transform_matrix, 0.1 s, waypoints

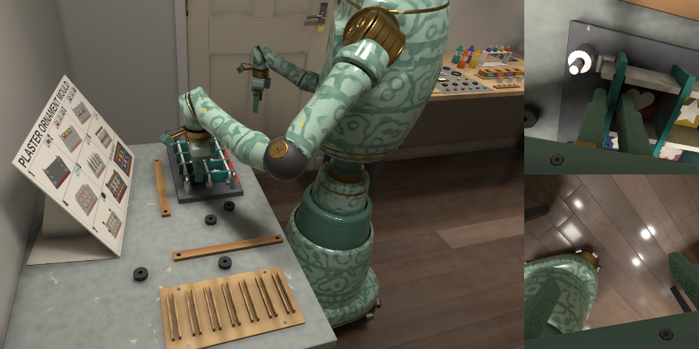R 355 -384 -9, 0 0 -100, 0 -100 0, 110. L 436 258 52, 0 0 -100, 43 -90 0, 13. Base. Camera 201 1098 679, 6 -82 -58, -99 -13 8
right matrix: 1.000 0.000 -0.001 0.355 0.000 -1.000 0.001 -0.384 -0.001 -0.001 -1.000 -0.009; gripper: 0.110
left matrix: 0.905 0.426 -0.003 0.436 0.426 -0.905 0.003 0.258 -0.002 -0.004 -1.000 0.052; gripper: 0.013
base: 0.000 0.000 0.000

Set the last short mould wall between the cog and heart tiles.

right matrix: 1.000 0.000 0.000 0.356 0.000 -1.000 0.001 -0.384 0.000 -0.001 -1.000 -0.009
left matrix: 0.904 0.427 -0.003 0.436 0.427 -0.904 -0.001 0.258 -0.003 0.000 -1.000 0.052; gripper: 0.020
